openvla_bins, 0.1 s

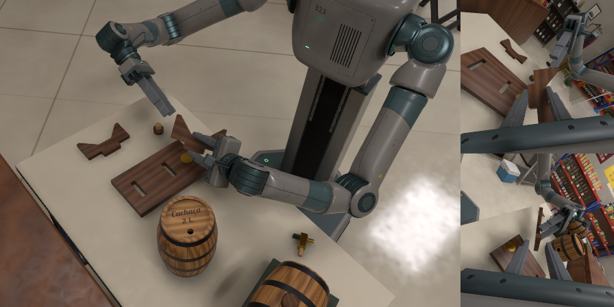R -177 -121 1252, 60 80 2, -16 14 -98, 40. L -98 -25 1241, -56 -32 76, 29 -94 -19, 44. Base. Camera 1101, 8 -62 -78

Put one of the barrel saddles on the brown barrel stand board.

130 131 128 128 128 128 79 128 128 128 128 128 128 68 128 128 128
